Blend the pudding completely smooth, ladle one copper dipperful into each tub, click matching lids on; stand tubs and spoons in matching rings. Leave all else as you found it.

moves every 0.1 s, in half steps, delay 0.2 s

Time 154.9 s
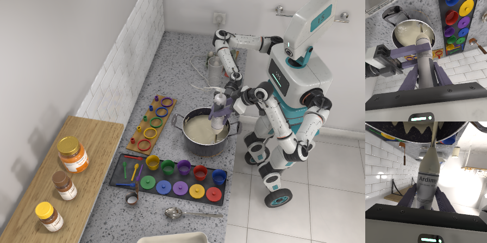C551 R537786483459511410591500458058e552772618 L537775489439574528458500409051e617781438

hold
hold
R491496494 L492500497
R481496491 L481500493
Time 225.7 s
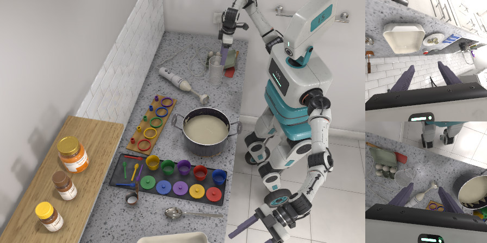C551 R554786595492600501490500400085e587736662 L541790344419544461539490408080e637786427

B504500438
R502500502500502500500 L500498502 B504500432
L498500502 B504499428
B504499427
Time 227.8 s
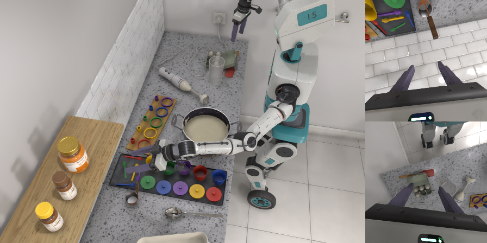C551 R578786642494600504442500418085e641737683 L443789430411544505489489401080e567787455

hold
hold
L506496499502502502500
L512490502505504505500
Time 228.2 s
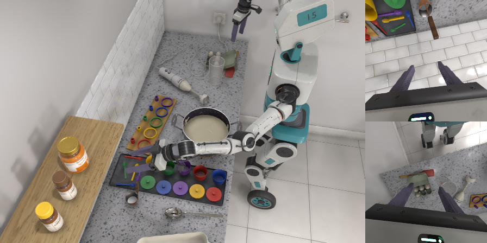C551 R578786642494600504442500418085e641737683 L443790430411544506489490401080e566788456

L524482504513508510500
L536474506518512515500
L544468505519516519500
L547464508521518522500
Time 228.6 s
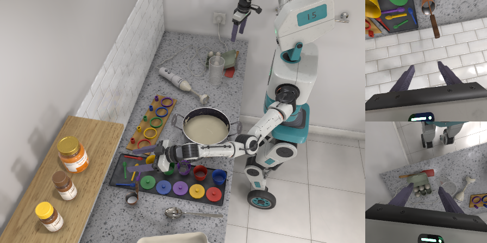C551 R578786642494600504442500418085e641737683 L448786431408537514484497401080e572791451

L551462508523518522500
L552462506523518522500e540522476
L548468504521516520500e537526486
L542484501517512517500
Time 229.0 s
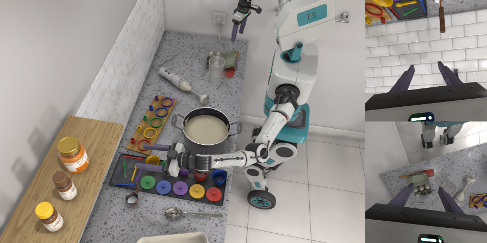C551 R578786642494600504442499418085e641737683 L459777432406518530471509405080e582796444

L532512491509502510500
L521544481502492502500
L511574471495484495500
L504596462489478490500
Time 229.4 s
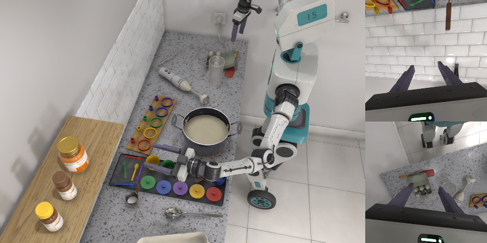C551 R578786642494600504442500418085e641737683 L466779430406508533468513406080e589804442

L502602460485474490500
L502602460485474490500
L502594464488476488500
L501580470489478490500
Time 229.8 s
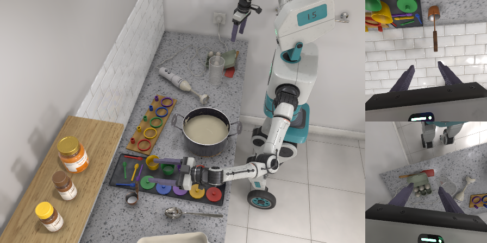C551 R578786642494600504442500418085e641737683 L467801422403518514487506401080e596815443

L502558478491484492500e518510499
L502536486495492495500e511502498
L501514494e504500499
hold
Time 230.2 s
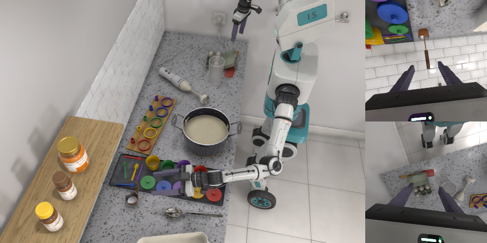C551 R578786642494600504442500418085e641736683 L467814417403523501499500400080e600818443

hold
hold
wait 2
L500500498500498500500
hold
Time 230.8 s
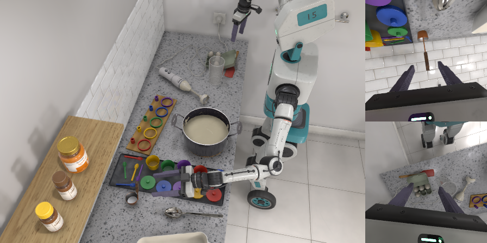C551 R578786642494600504442500418085e641737683 L467815416403524501499500400080e600818443

L500500500500500500500
hold
hold
L486504498500502500500
